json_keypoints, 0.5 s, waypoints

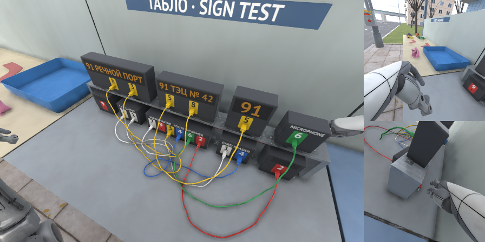R 487 -611 933, -6 -16 -99, 53 83 -17, 40, tips 30 104 101, 29 155 104, 5 166 110, -19 156 105. L 446 560 1046, 58 -28 -77, -43 -90 0, 15, tips 16 -28 122, 18 -73 124, 7 -47 80, -11 -44 71. Base. Head 0 46. Camera 134 -1 1435, 69 0 -72, 0 -100 0
{"right": {"points": [494.3, -592.0, 1050.8, 471.0, -635.8, 937.5, 502.7, -586.3, 927.5], "thumb": [30.4, 104.3, 101.1], "index": [29.2, 154.5, 104.3], "middle": [4.6, 165.7, 110.2], "ring": [-18.9, 156.1, 105.0]}, "left": {"points": [376.7, 593.0, 1138.4, 438.6, 543.9, 1046.4, 453.7, 575.9, 1046.3], "thumb": [16.1, -28.5, 121.7], "index": [17.7, -72.9, 124.0], "middle": [7.0, -47.2, 79.7], "ring": [-10.9, -43.6, 71.0]}, "base": [0.0, 0.0, 0.000], "head": [-0.001, 0.801]}

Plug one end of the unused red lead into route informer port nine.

{"right": {"points": [505.4, -538.0, 981.5, 511.5, -582.3, 866.6, 530.9, -529.6, 861.2], "thumb": [31.2, 108.5, 97.0], "index": [29.3, 154.6, 104.2], "middle": [4.8, 165.5, 110.8], "ring": [-18.9, 156.1, 104.9]}, "left": {"points": [376.3, 592.4, 1138.9, 438.2, 543.4, 1046.8, 453.3, 575.3, 1046.8], "thumb": [16.0, -28.3, 121.7], "index": [17.7, -72.7, 124.0], "middle": [7.0, -46.8, 79.2], "ring": [-10.9, -43.7, 70.3]}, "base": [0.0, -0.2, 0.000]}
